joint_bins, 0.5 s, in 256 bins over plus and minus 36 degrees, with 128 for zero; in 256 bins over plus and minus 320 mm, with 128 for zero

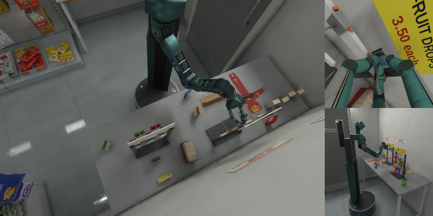R joints -47 48 97 23 -94 66, 529 492 352, 78 50 -39, 63 -63 46, 0, tips 0 -8 152, 6 4 152, -8 4 152. Torso joints 670. Base. Camera 832 19 1226, -35 3 -94, -10 99 7

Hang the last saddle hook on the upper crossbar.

127 125 133 128 127 129 0 128 128 128 128 128 128 128 128 128 128 128 128 128
